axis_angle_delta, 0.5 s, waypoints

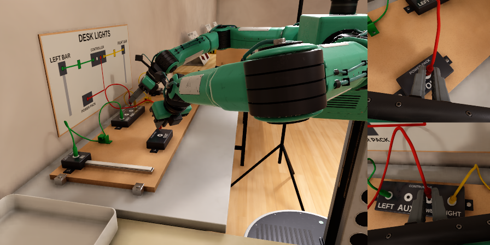R 776 -29 92, 68 17 -71, 25 -97 0, 11. L 585 197 88, 49 -50 -71, -72 -70 0, 11. Base. Camera 331 992 425, 20 -91 -37, -98 -22 -1

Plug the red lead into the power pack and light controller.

right position: -0.2 0.3 -1.4; gripper: 0.0
left position: 0.1 -0.2 -1.2; gripper: 0.0
base: 0.0 0.0 0.0
